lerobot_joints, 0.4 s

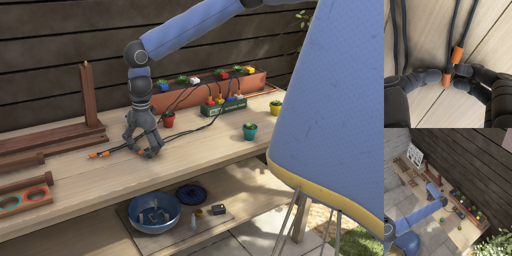R joints 80 22 -111 86 -64 -8 -39, 770 -68 1, 1 1 -100, -98 -21 -1, 21, tips 0 -23 158, 15 21 159, -15 21 159. Torso joints 813. Base. Camera -83 630 687, 59 -66 -47, -74 -67 2
{"j1.pos": 79.6, "j2.pos": 22.1, "j3.pos": -111.0, "j4.pos": 85.5, "j5.pos": -63.6, "j6.pos": -8.1, "j7.pos": -38.7, "grip.pos": 14, "thumb_x.pos": 0.0, "thumb_y.pos": -22.6, "thumb_z.pos": 157.9, "index_x.pos": 15.2, "index_y.pos": 20.5, "index_z.pos": 158.8, "middle_x.pos": -15.2, "middle_y.pos": 20.8, "middle_z.pos": 159.2, "t1.pos": 812.7, "forward.pos": 0.0, "left.pos": 0.0, "turn_left.pos": 0.0}

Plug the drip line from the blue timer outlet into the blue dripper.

{"j1.pos": 79.6, "j2.pos": 22.5, "j3.pos": -111.2, "j4.pos": 85.5, "j5.pos": -63.4, "j6.pos": -8.1, "j7.pos": -39.1, "grip.pos": 16, "thumb_x.pos": 0.0, "thumb_y.pos": -24.1, "thumb_z.pos": 158.6, "index_x.pos": 15.2, "index_y.pos": 23.5, "index_z.pos": 161.8, "middle_x.pos": -15.2, "middle_y.pos": 22.9, "middle_z.pos": 161.0, "t1.pos": 812.3, "forward.pos": 0.0, "left.pos": 0.0, "turn_left.pos": 0.0}
